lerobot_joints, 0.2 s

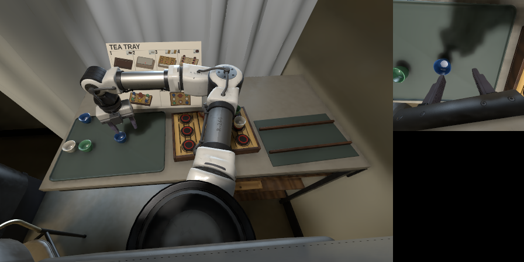R joints 22 93 -90 110 -87 89 -109, 636 255 97, 0 0 -100, 29 -96 0, 61. Torso joints 624. Base. Camera 242 -5 605, 58 -4 -82, -6 -100 0
{"j1.pos": 22.1, "j2.pos": 93.2, "j3.pos": -89.9, "j4.pos": 109.9, "j5.pos": -87.0, "j6.pos": 89.2, "j7.pos": -109.0, "grip.pos": 55, "t1.pos": 624.4, "forward.pos": 0.0, "left.pos": 0.0, "turn_left.pos": 0.0}

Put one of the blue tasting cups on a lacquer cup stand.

{"j1.pos": 16.6, "j2.pos": 91.6, "j3.pos": -92.1, "j4.pos": 106.0, "j5.pos": -89.2, "j6.pos": 87.3, "j7.pos": -108.4, "grip.pos": 55, "t1.pos": 624.4, "forward.pos": 0.0, "left.pos": -0.1, "turn_left.pos": 0.0}
